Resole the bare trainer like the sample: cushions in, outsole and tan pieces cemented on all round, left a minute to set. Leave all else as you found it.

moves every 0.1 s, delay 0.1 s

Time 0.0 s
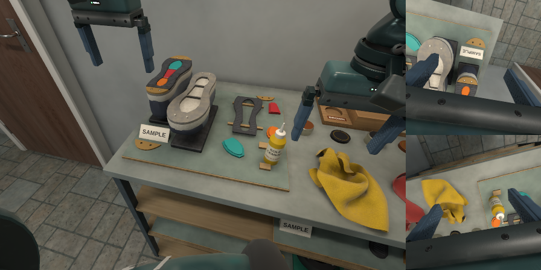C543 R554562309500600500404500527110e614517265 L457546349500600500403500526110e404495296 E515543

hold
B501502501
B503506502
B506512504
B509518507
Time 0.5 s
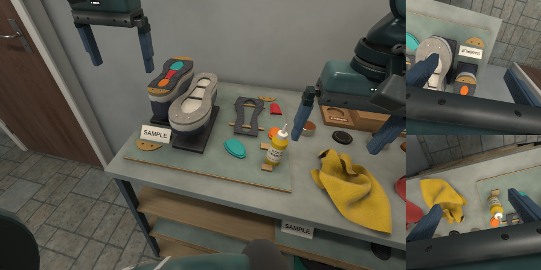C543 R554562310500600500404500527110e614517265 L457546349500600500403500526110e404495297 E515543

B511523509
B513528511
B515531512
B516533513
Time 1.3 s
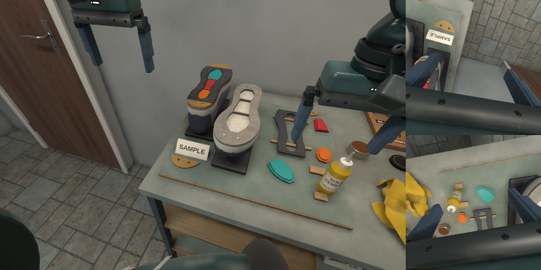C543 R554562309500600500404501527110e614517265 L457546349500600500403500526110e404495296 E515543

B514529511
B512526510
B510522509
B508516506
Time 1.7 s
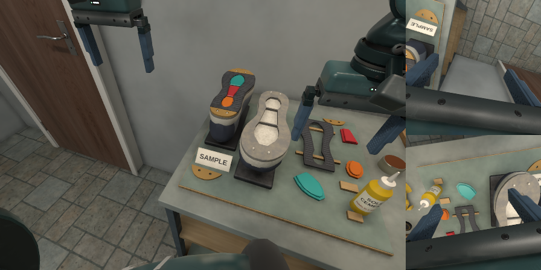C543 R554562309501600500404501527110e614517265 L457546349500600500403500526110e404495296 E515543

B505510504
hold
hold
hold
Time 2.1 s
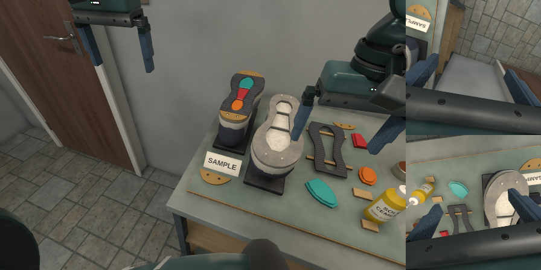C543 R554562309501600500404501527110e614517265 L457546349500600500403500526110e404495296 E515543

hold
hold
hold
hold
E499500
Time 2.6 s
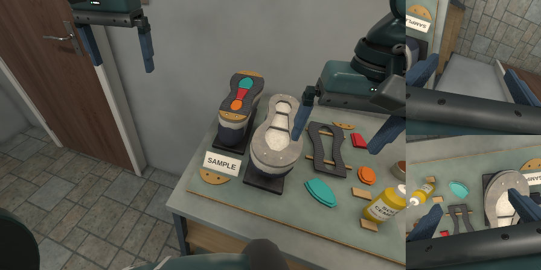C543 R554562309500600500404500527110e614517265 L457546349500600500403500526110e404495296 E515543

E484497
E455493
E422488
E399485
E393484
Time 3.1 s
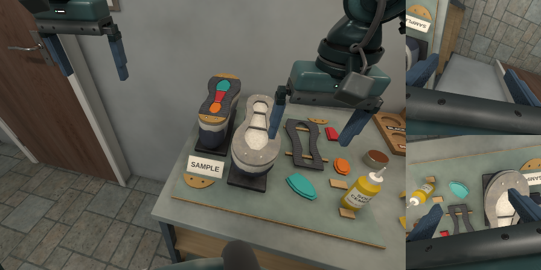C541 R536563319500600500400500506110e604518288 L433547337500600500400500505110e392495275 E503541

E409486
E441491
hold
hold
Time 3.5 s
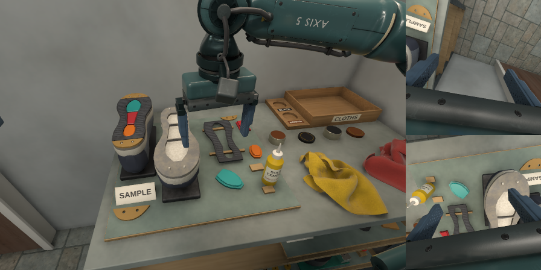C538 R501564326500600500405500469110e575519321 L398548306500600500405500469110e382497233 E482538

hold
hold
hold
hold
R504501506500497500460
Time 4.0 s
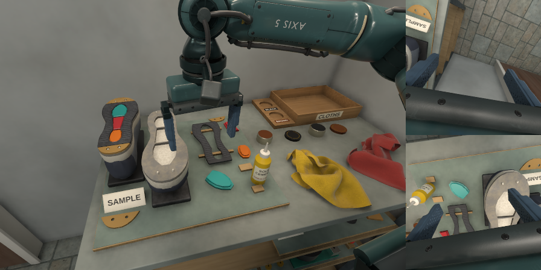C538 R499564326501600500405500467110e573519323 L396548304500600500406500466110e382497230 E481538

R508505512500493501460
R511516517500489501460
R512528519500486500460
R511538517500483500461
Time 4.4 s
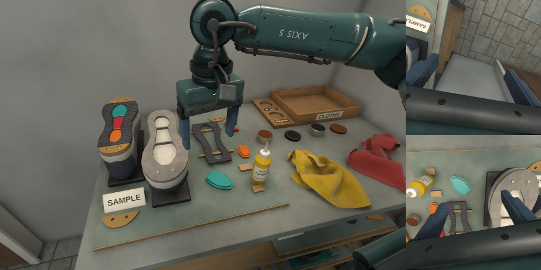C538 R503571333500600500412500453080e578525323 L396548304500600500406500467110e382497230 E481538

R510545515500482500500
R509547514501482500500e509520500
R509547514501482500500
R508544513500483500500
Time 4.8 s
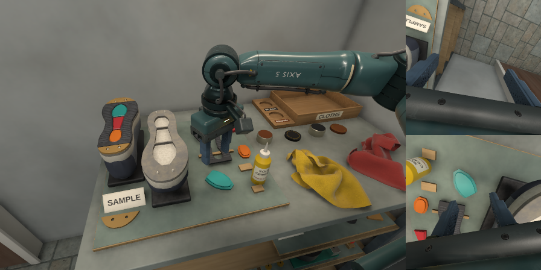C538 R508592339500600500428500430050e581534323 L396548304500600500406500467110e382497230 E481538

R508538511500486500500
R506528508501489500500
R503518506501493500500
R501509503500497500500
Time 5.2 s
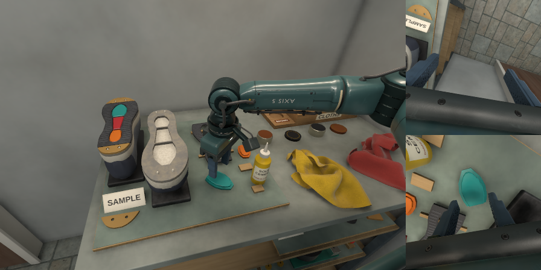C538 R511605343500600500441500419050e582540323 L396548304500600500406500467110e382497230 E481538

hold
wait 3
R500500500
R500502500
R500504499
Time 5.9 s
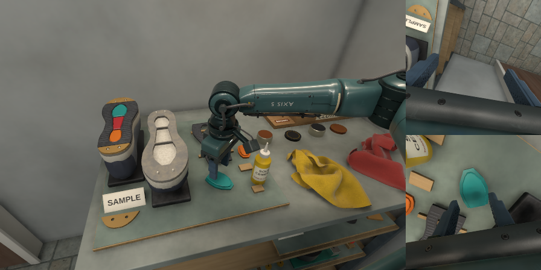C538 R511606343500600500442500419050e582541323 L396548304500600500406500467110e382497230 E481538

R500505499
R500506499
R500506500
R500505500
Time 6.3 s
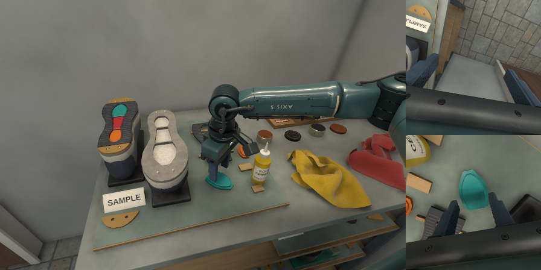C538 R511608343500600500442500419050e582542323 L396548304500600500406500467110e382497230 E481538

R500505499
R500505499
R500505500
R500505500
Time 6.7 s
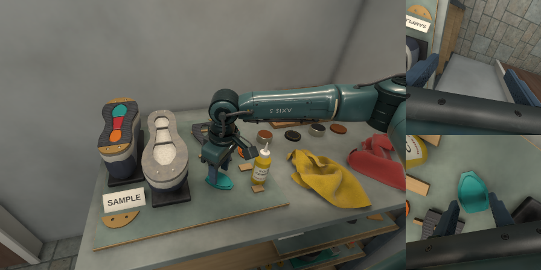C538 R511610342500600500442500419050e582543323 L396548304500600500406500467110e382497230 E481538

R500505500
R500505500
R500505500
R500505500
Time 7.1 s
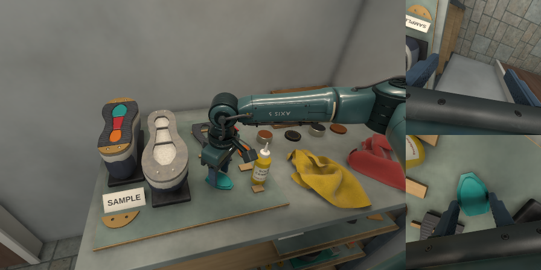C538 R511613342500600500442500419050e582544323 L396548304500600500406500467110e382497230 E481538

R500505500
R500505500
hold
R500500500
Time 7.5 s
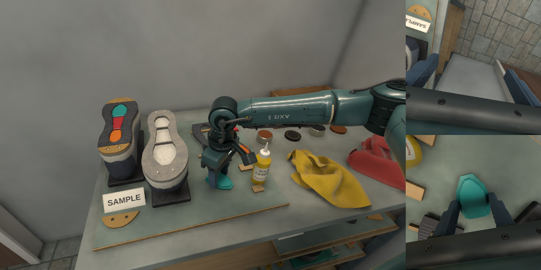C538 R511614343500600500442500419050e582544324 L396548304500600500406500467110e382497230 E481538

hold
hold
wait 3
R500500500500500500495
hold
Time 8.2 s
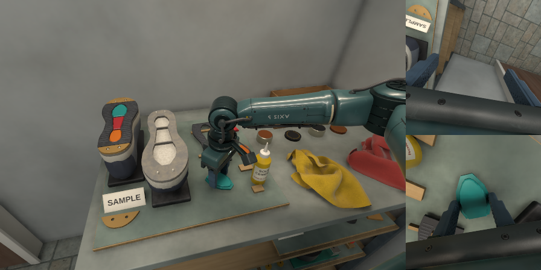C538 R511614342500600500442500419046e582544323 L396548304500600500406500467110e382497230 E481538

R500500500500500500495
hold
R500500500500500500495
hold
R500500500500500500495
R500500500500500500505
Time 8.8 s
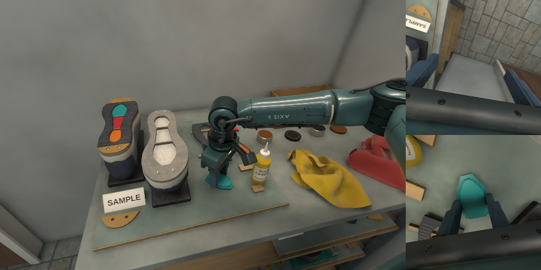C538 R511614342501600500442500419040e582544323 L396548304500600500406500467110e382497230 E481538

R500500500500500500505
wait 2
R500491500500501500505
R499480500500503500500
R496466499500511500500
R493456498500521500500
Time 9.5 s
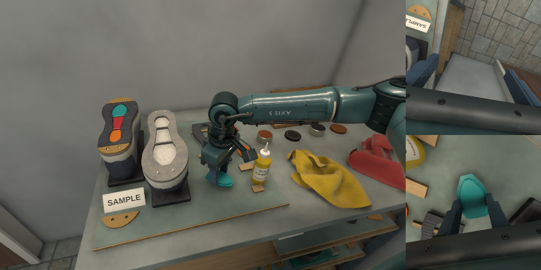C538 R510608342500600500439500421041e582541323 L396548304500600500406500467110e382497230 E481538

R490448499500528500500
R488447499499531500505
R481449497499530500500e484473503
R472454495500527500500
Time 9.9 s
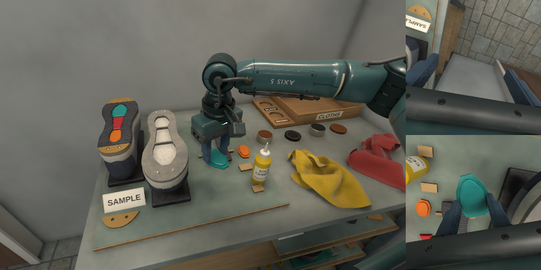C538 R505586342500600500411500454041e577531324 L396548304500600500406500467110e382497230 E481538

R460466494500520500505
R452480493500513500500
R449491493
R454500494500502501505
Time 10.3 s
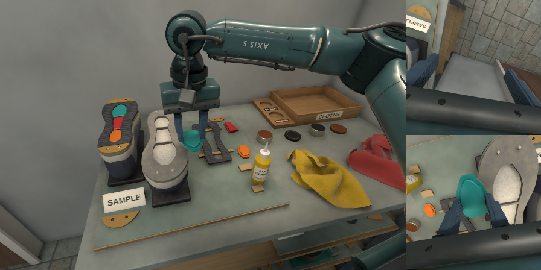C538 R487572339500600500402500479040e558524327 L396548304500600500406500467110e382497230 E481538

R470508496
R485513498
R495510500
R499504500
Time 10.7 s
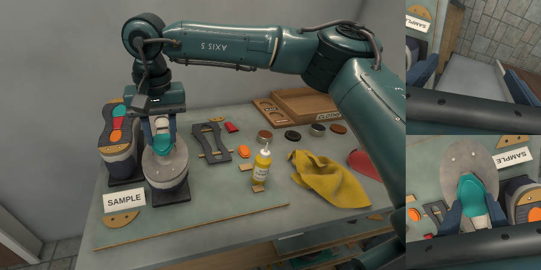C538 R475576337500600500402500480040e550526328 L396548304500600500406500467110e382497230 E481538

hold
hold
hold
R502501500500500499500
R503503500
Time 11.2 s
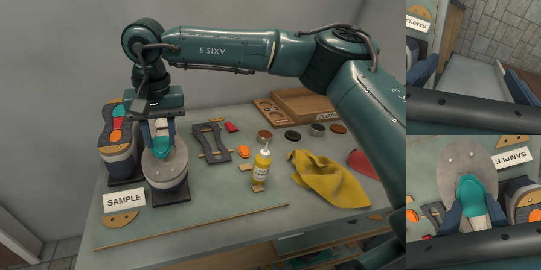C538 R475576337500600500402500480040e550526328 L396548304500600500406500467110e382497230 E481538

R503504500
R503504501
R502505501
R500505500
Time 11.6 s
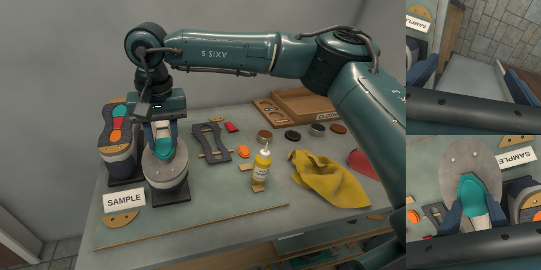C538 R477578338500600500402500480040e551527328 L396548304500600500406500467110e382497230 E481538

R500504499
R500504499
R500504500
R500504500
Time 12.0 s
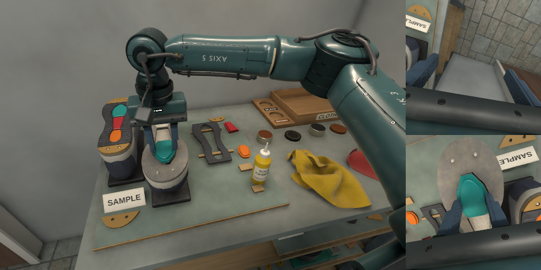C538 R477580338500600500402500480040e551528328 L396548304500600500406500467110e382497230 E481538

R500503500
R500503500
R500504500
R500500500
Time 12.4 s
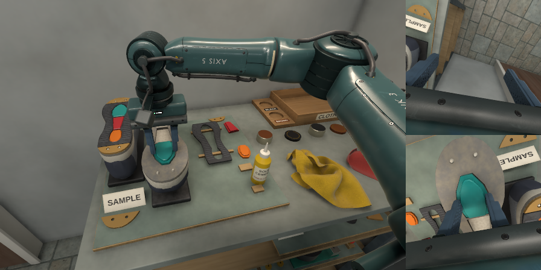C538 R477582338500600500402500480040e551529329 L396548304500600500406500467110e382497230 E481538

hold
hold
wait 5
R500501500
R500502500
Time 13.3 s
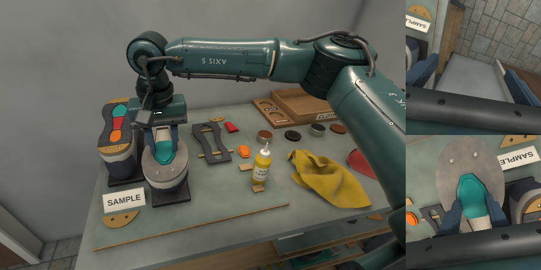C538 R477581338500600500402500480040e551529329 L396548304500600500406500467110e382497230 E481538

R500502500
R500501500
hold
hold
R500500500500500500510
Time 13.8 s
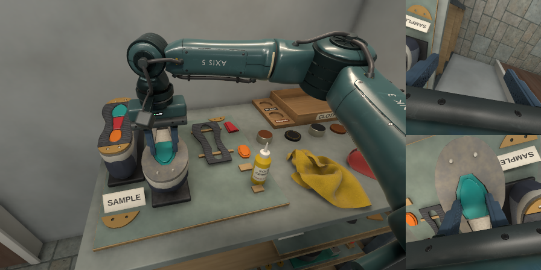C538 R477582338500600500402500480040e551529329 L396548304500600500406500467110e382497230 E481538

R500500500500500500509
hold
hold
R501496500
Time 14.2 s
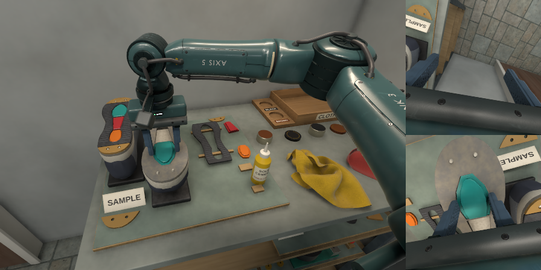C538 R477582338500600500402500480049e551529329 L396548304500600500406500467110e382497230 E481538

R501487501
R510483506500501500487
R526488516500502500500
R540494525500503500500
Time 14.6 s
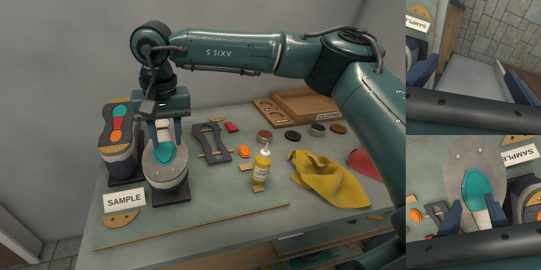C538 R482576341500600500402500482036e556527328 L396548304500600500406500467110e383497230 E481538

R547498529500504500500
R548502530500504500500
R548508530500504500500
R547516529500504499500e532509492
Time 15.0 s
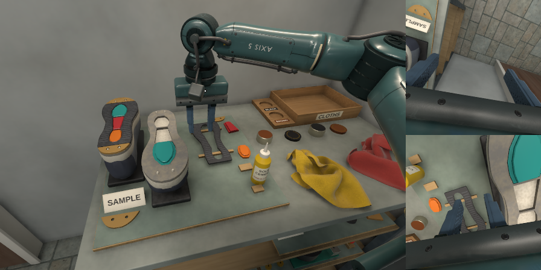C538 R503577354500600500401500488036e572530326 L396548304500600500406500467110e382497230 E481538

R545524528500504499500e528511492
R541531525500504500500e523513493
R539537524500504500500
R536539522500504500500
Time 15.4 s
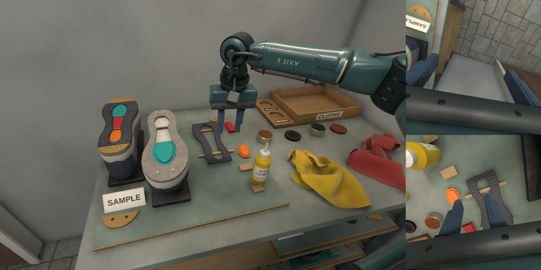C538 R522590365500600499400500494036e584536322 L396548304500600500406500467110e382497230 E481538

R532536520500504500500
R527531517500503500500
R519522512501502500500
R512513508
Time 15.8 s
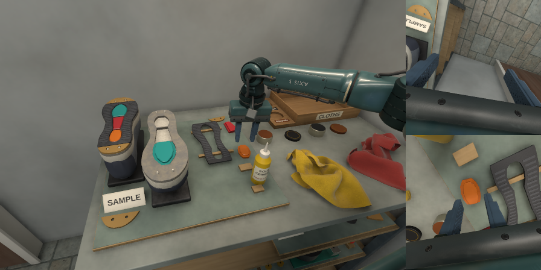C538 R534604372500600499400500498036e588541320 L396548304500600500406500467110e382497230 E481538

R505505503
hold
R499500500
hold
R500501500
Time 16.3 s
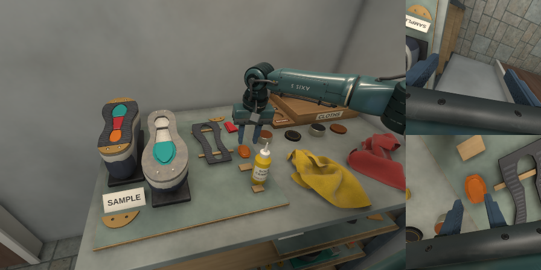C538 R536605373500600500400500498036e588542320 L396548304500600500406500467110e382497230 E481538

R499503500
R498505499
R498505499
R498505499500499500500
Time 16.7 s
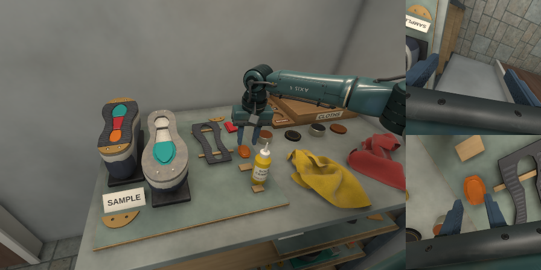C538 R535607373500600500400500498036e588543321 L396548304500600500406500467110e382497230 E481538

R499505499
R499505499
R499505500
R498505500500499500500
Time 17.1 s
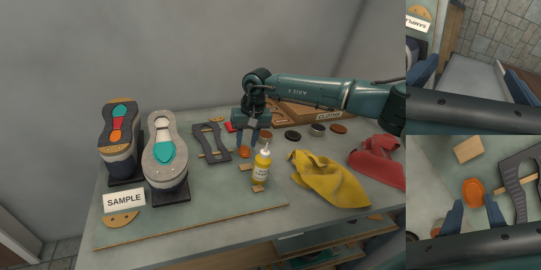C538 R534609373500600500400500497036e587544321 L396548304500600500406500467110e382497230 E481538

R499505500
R500506500
R500506500
R500505500
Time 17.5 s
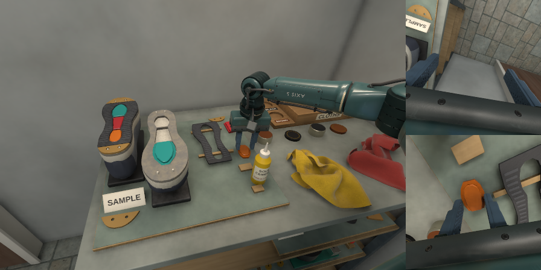C538 R534612373500600500400500496036e587545321 L396548304500600500406500467110e382497230 E481538

R500505500
R500505500
R500505500
R499504500
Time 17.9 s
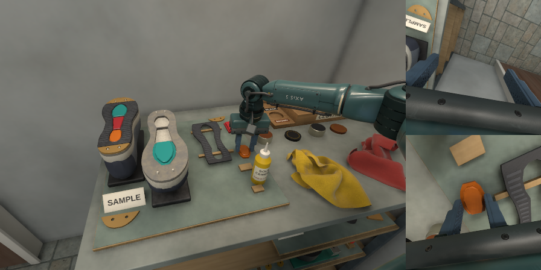C538 R534614373500600500400500496036e587545321 L396548304500600500406500467110e382497230 E481538

R500500500
hold
hold
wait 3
R500500500500500500495
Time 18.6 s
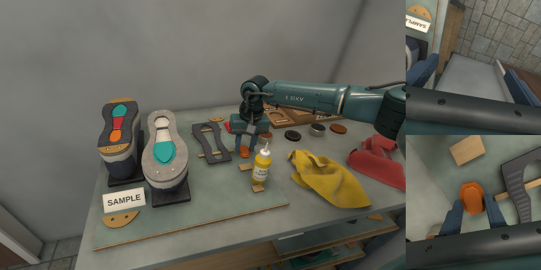C538 R534614373500600500400500496036e587545321 L396548304500600500406500467110e382497230 E481538

hold
R500500500500500500495
hold
R500500500500500500495
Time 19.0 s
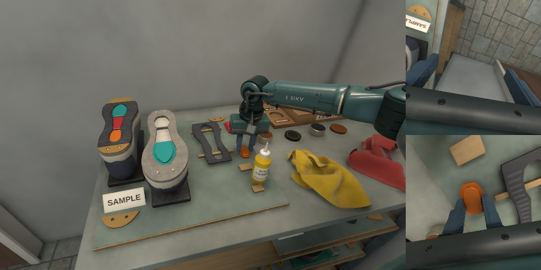C538 R534614373500600500400500496029e587545321 L396548304500600500406500467110e382497230 E481538

hold
R500500500500500500495
R500500500500500500505
hold
R500500500500500500505
hold
R500499500
R499491500500501500500
R498481500500504501500
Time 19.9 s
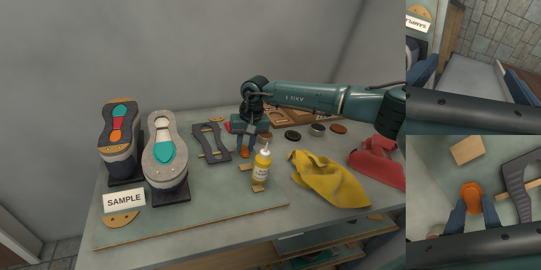C538 R534613373501600500400501497027e587545321 L396548304500600500406500467110e382497230 E481538

R495472500500514501500
R491466499500526500500
R488462499499534500500
R487462499499537500500
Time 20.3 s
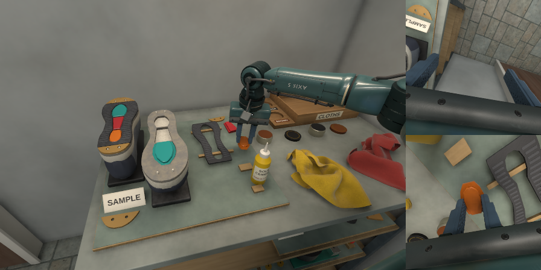C538 R531600373500600500403500525027e586540321 L396548304500600500406500467110e382497230 E481538

R486462499499539500500
R486463498499539500500
R484465499500539499500
R481468499500540500500e485483504
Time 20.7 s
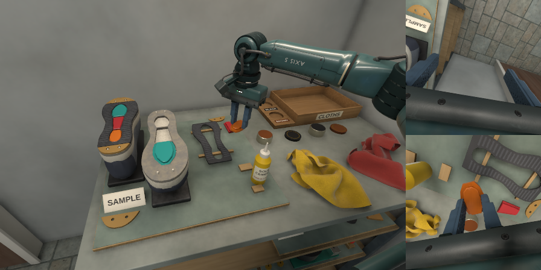C538 R525583372500600500433500575027e581533323 L396548304500600500406500467110e382497230 E481538

R477475498500539500500e481484505
R473482498499539500500e477488506
R468489498499539500500e474491506
R464495498500538500500
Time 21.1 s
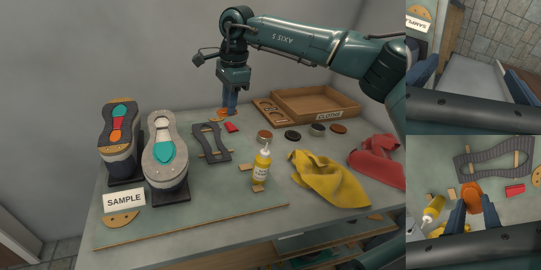C538 R514573372500600500487500599027e571528326 L396548304500600500406500467110e382497230 E481538

R461498497500539500500
R460500497500539500500
R460501498500539500500
R459501497500539500500
